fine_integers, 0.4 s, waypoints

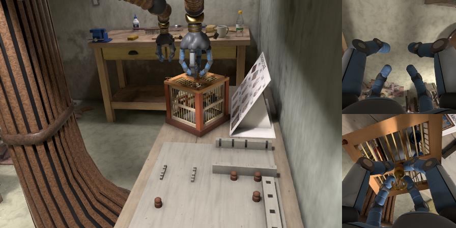R 579 151 255, 0 0 -100, -23 -97 0, 32, tips 0 -27 179, 26 0 179, 0 25 178, -26 0 179. L 367 939 106, 0 1 -100, 67 -74 -1, 60, tips 0 40 179, 39 0 179, 0 -40 179, -40 0 179. Camera 584 -1123 673, -9 89 -44, 100 7 -7
57865,15056,25462,-31202,3603,79,3245,0,-2658,17899,2597,-31,17874,13,2547,17834,-2611,-23,17920,36676,93941,10636,-29257,-11271,22,6004,0,4000,17906,3931,21,17878,3,-3965,17877,-3976,-4,17877

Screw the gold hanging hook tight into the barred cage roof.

57859,14970,25376,-31207,3611,87,2222,0,-2158,17899,2097,-31,17874,13,2043,17874,-2011,-23,17920,36631,93938,10614,-29259,-11274,23,6052,0,3989,17905,3911,5,17915,31,-4039,17906,-4033,5,17905
